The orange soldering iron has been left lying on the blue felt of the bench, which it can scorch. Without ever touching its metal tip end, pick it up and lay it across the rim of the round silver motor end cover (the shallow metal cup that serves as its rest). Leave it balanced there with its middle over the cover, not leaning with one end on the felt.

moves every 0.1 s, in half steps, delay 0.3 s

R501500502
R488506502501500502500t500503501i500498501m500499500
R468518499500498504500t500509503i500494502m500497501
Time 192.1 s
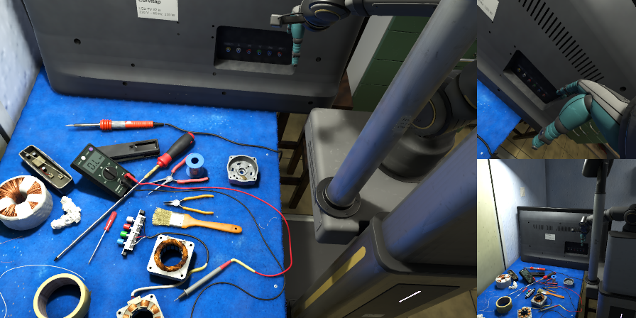C557 R544630409500600500502500600081t513490603i518589604m503590605e611559345

R440534499501496508500t500501500i500498501m500499500
R414550498502494510500t500513502i500492502m500494500
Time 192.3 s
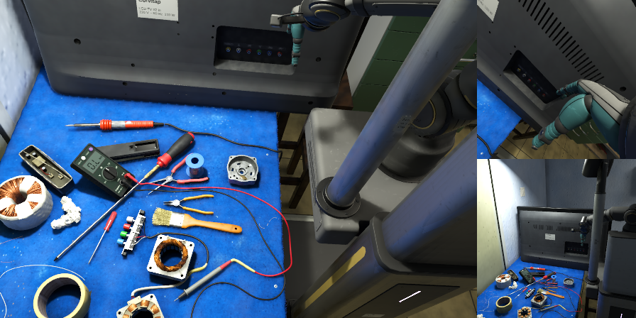C557 R544631409500600500502500600081t513490603i518589604m503589605e610559345

R397558497502494512500t500501500i500499500m500499500
R387562495501494515500t500501500i500499500m500496500e427502684
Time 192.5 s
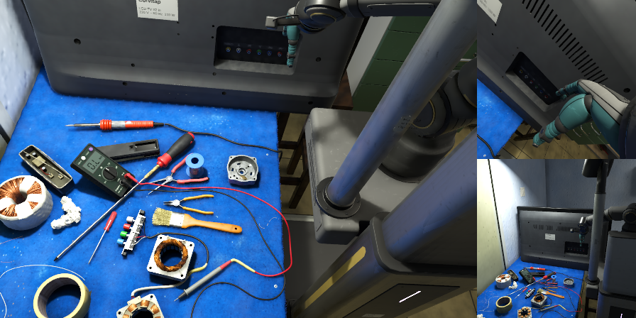C557 R539633409498600500501500600079t513495605i518585606m503588606e607558349

R383560494502494518500t500500499m500496500e422528693
R381562495502494518500i500502498e409552663
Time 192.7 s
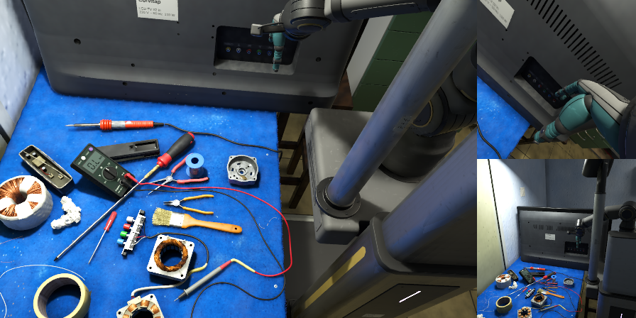C557 R531638409496600501499499600071t513499605i518580607m503585606e601556359

R381564495502494518500t500503500i500497499m500496500e399566620
R383566494504492516500t500503500m500496500
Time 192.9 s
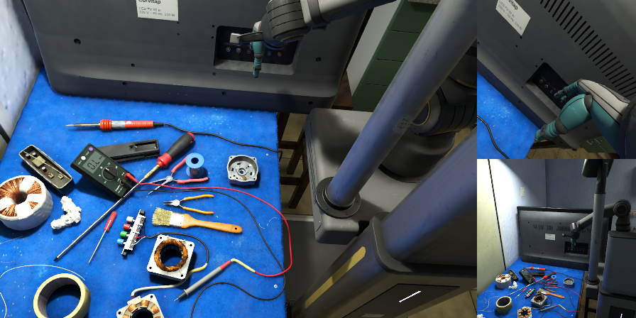C557 R520643408492600501498499600071t513498605i518580607m503584606e595557377

R385568493504492516500t500504500i500506499m500495500
R385568493504492516500i500511498m500495500
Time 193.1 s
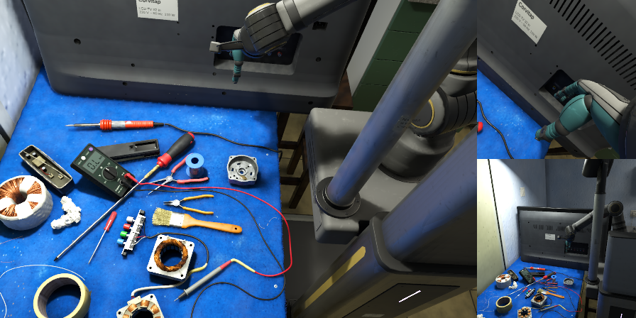C557 R512647408488599502496498600069t513499605i518579607m503582606e591560384

R385566495504494516500t500504500m500495500
R385564495504494516500t500504500m500495500
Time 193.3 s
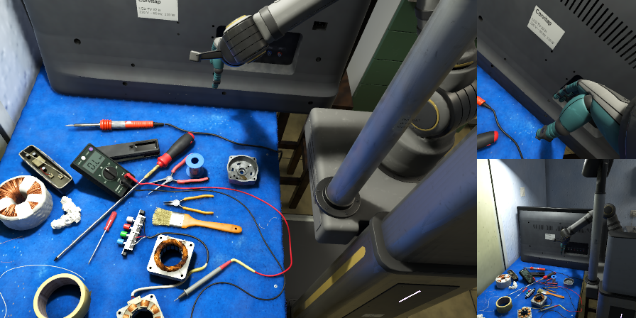C557 R502653408484599502494497600064t513501605i518576607m503579606e582566392

R385564495504494516500m500495500
R387566495504494516500t500504500m500495500
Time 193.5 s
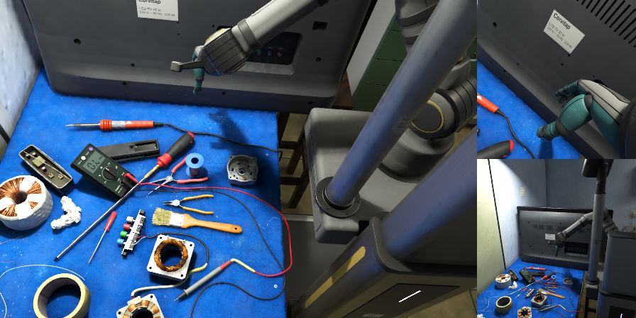C557 R489661407479598502492496600064t513504605i518585605m503575606e569576397

R394566494503494514500m500495500
R402564495502494512500t500503500m500496500e439598478
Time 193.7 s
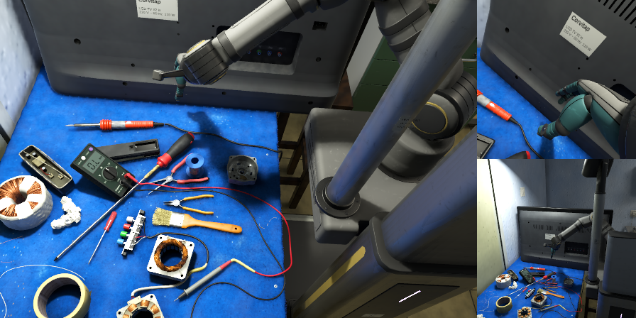C557 R479666407475597503491495599061t513506605i517586605m503572606e562584396

R416560497t500503500
R429556498503496508500t500503500
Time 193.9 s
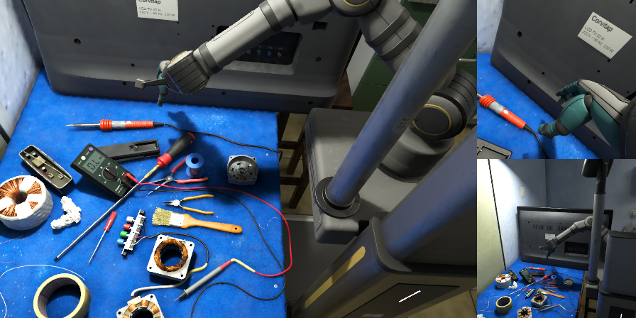C557 R469672406471596503490494599057t513508605i517586605m504569606e555592395

R442548498i500498501m500498500
R452542498t501512499i500492502m500495499
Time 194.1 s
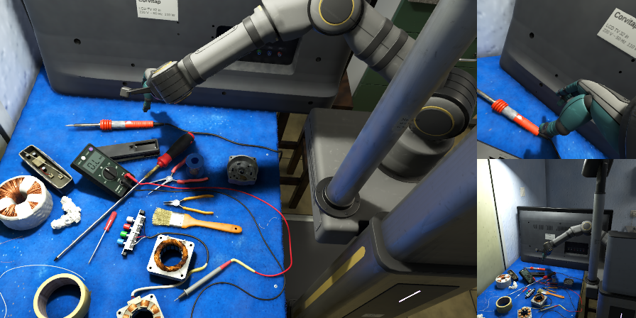C557 R461678406469595503489493599055t513509605i517586605m504567606e550601393

R465530498t500501500i500499500m500500499
R477520500i500496499m500501500
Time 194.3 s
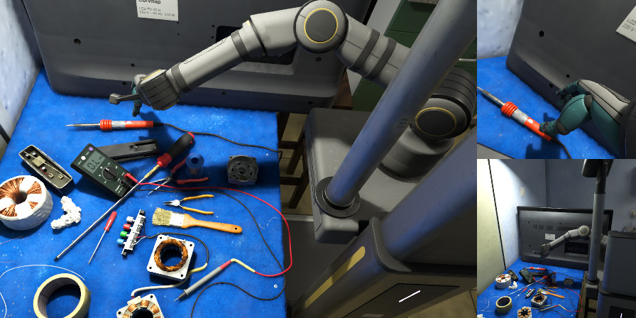C557 R456681406468595503488493599054t513510605i517586605m504567606e548605391

R487510500i500494499
Ri500491499
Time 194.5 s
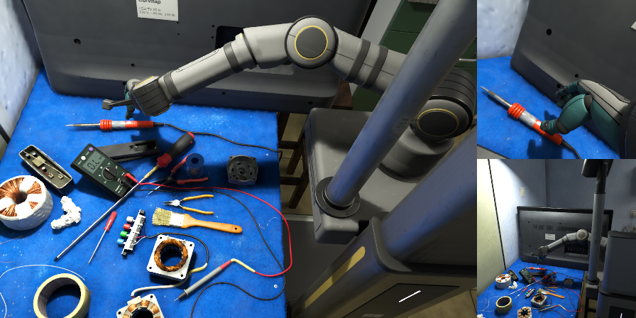C557 R451686405467594503488492599044t513516604i517581607m504564605e545614387

Ri500490500
Rt500507499i500498500m500498499
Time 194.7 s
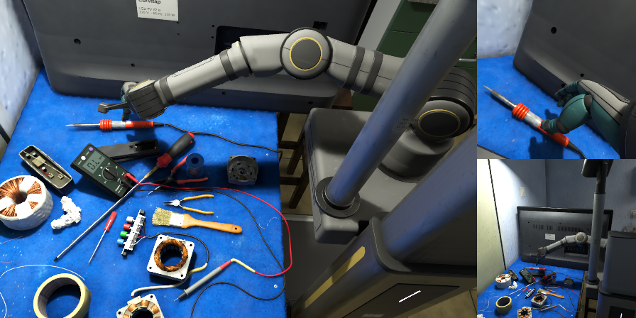C557 R450687405467594503488492599047t513513605i517580606m504566605e544615386

Rt501520496i500491500m500494498
Rt500499500i500496500m500501500
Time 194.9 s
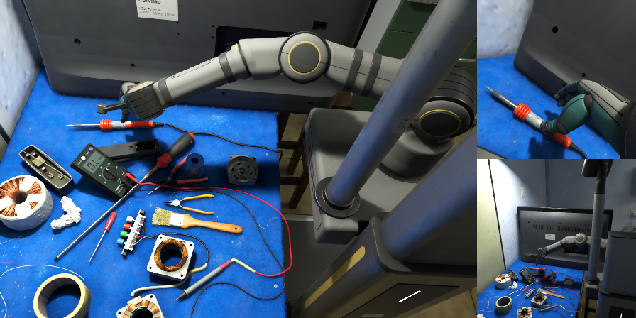C557 R450687405467594503488492599046t513512605i517574605m504566605e544617385

hold
hold
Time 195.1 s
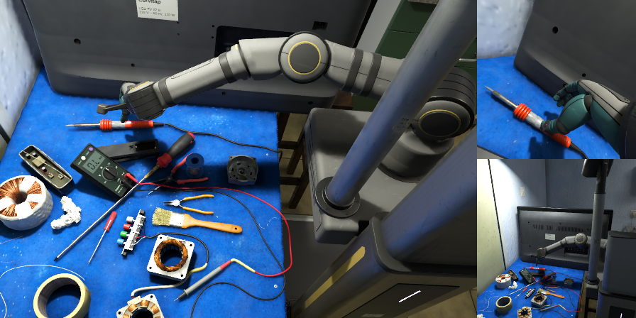C557 R450687405467594504488492599041t513515604i517571606m504565605e544617385

hold
hold
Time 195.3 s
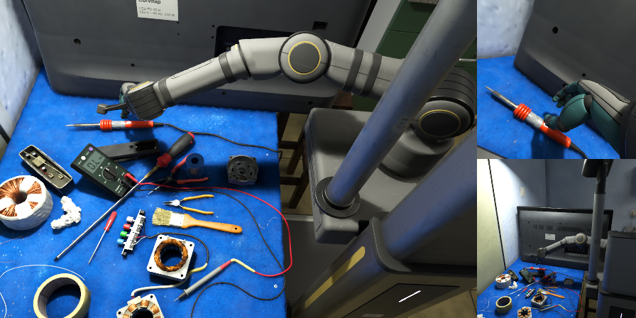C557 R450687405467594504488492599036t513517604i517567606m503565605e544617385

R503498503
hold
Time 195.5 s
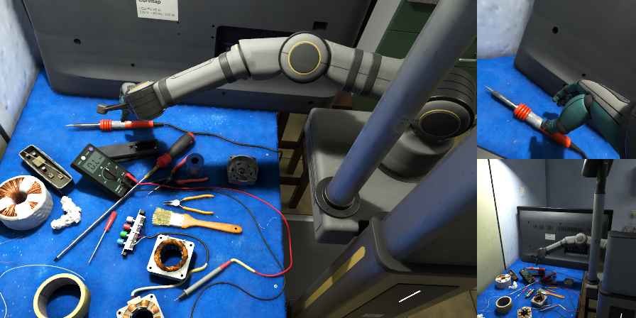C557 R450687405467594504488492599042t513513605i517567606m503567605e544617385

hold
R503498501
hold
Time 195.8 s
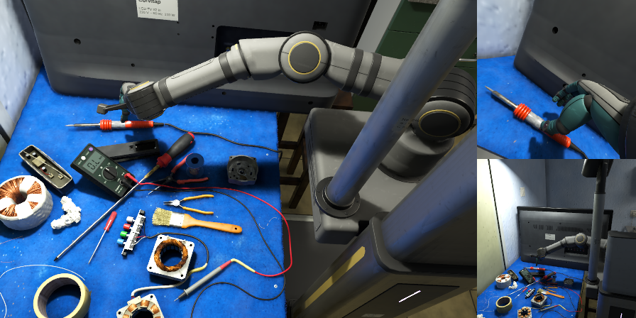C557 R450687405467594504488492599042t513512605i517567606m503567605e544617385

hold
R502514499t500501500i500499500
R500530496t500506499i500496499m500498499
R502542495t500502500i500498500m500498500
R502542495t500507499i500495499m500497500
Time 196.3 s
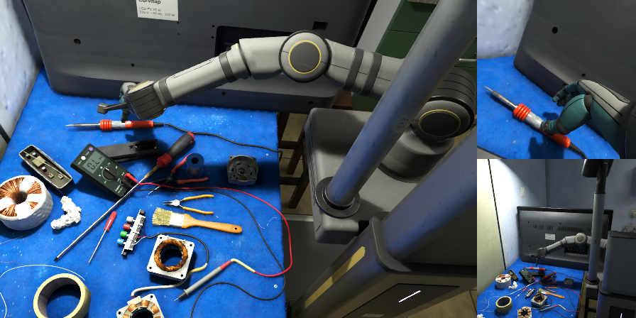C557 R450687406467594504488492599042t513512605i517567606m503567605e544617385

R502538499t501517496i500489498m500494499
R502534499t500501500i500498500m500497500
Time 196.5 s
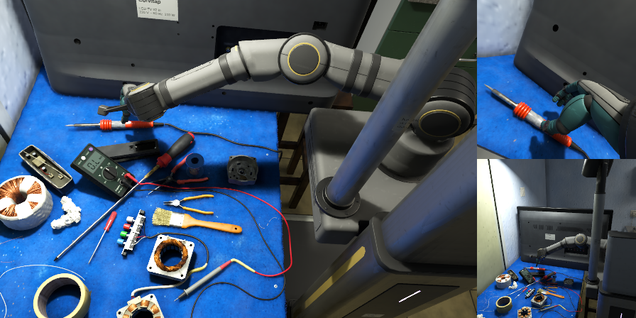C557 R450689405467594504488492599040t513514604i517565605m503567605e544618385

R502528499t500503500i500497500m500498500
R502524499t499492502i500504501m500500501
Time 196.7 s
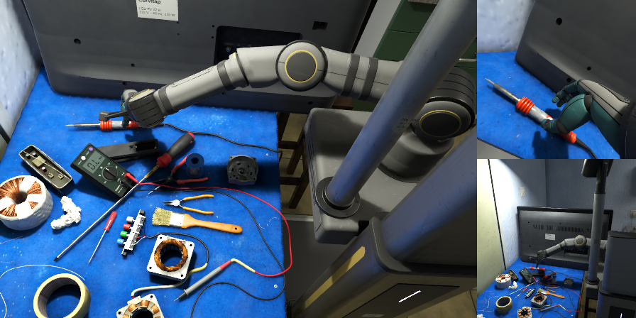C557 R450694405467594504488492599033t513518604i517562605m504564605e543622383

R503516501
hold
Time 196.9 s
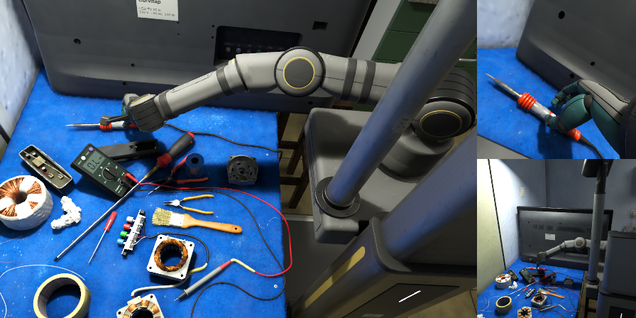C557 R450697404467594503487492599024t513523603i517558605m504561604e543625382

hold
Rt500503500i500498500m500497500
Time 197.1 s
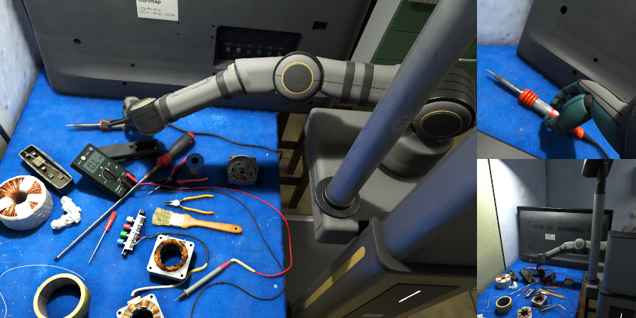C557 R450699404467594504488492599028t513520604i517559605m504562605e543627381

Rt500505500i500496500m500495500
Rt500505500m500495500
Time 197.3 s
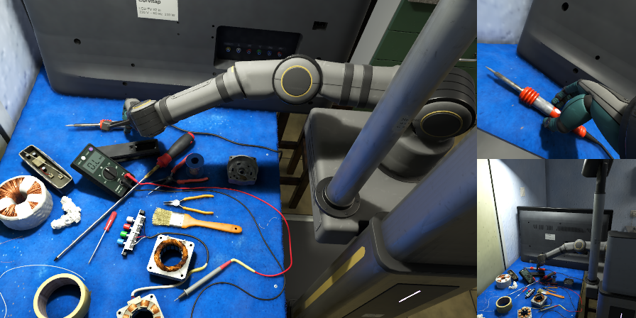C557 R450700404467594504488492599031t512518604i517561605m504561605e543627381

Rt500505500i500496500m500495500
Rt500504500i500496500m500495500
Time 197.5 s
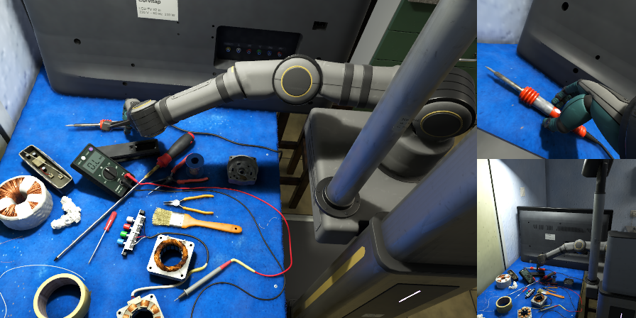C557 R450700404467594504488492599027t512520604i517559605m504559605e543627381

Rt500504500i500496500m500495500
Rt500504500i500496500m500499500
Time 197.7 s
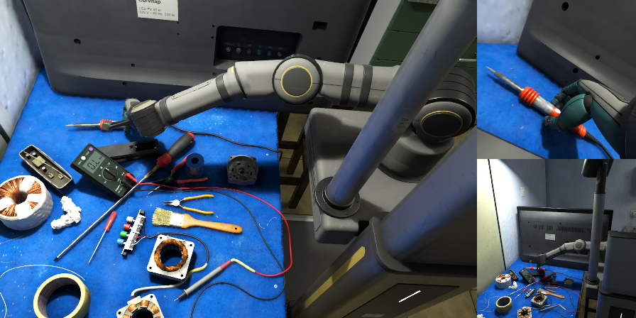C557 R450700404467594504488492599021t512523604i517557605m504556605e543627381

Rt500501500i501500500m500499500
Rt501514496i500492498m500495498
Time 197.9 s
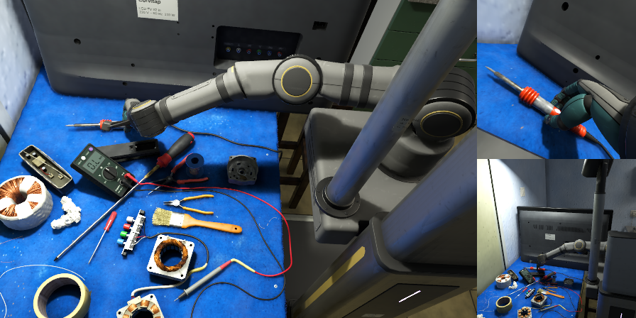C557 R450700404467594504488492599018t512524605i517555605m504554606e543627381

Rt503526489i499484494m500490496
Rt505534482i499478490m500487494
Rt504532483
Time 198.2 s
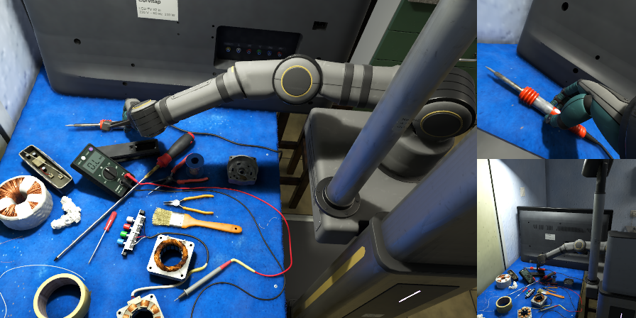C557 R450700404467594504488492599018t512524605i518555605m503554606e543627381

Rt504532484i500477490m501486494
hold
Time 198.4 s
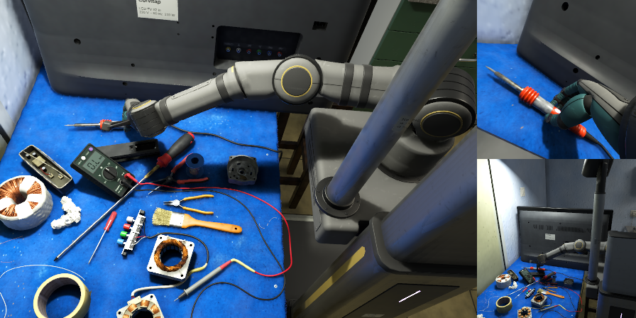C557 R450700404467594504487492599014t513527604i517554605m503553606e543627381

Ri501476489
hold
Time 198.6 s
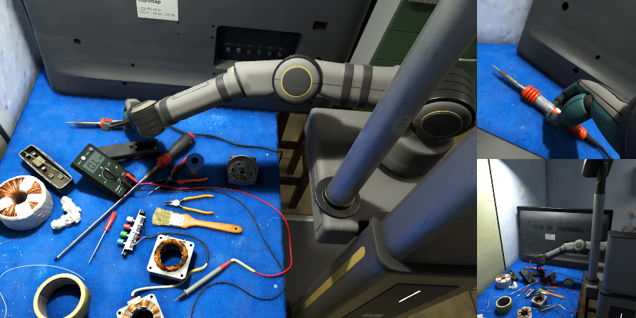C557 R450700404467594504487492599013t513528604i514554605m502553605e543627381

hold
hold
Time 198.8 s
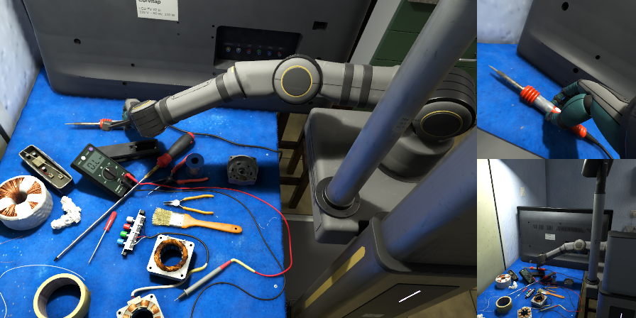C557 R450700404467594504488492599013t513527604i521553605m503553606e543627381

hold
hold
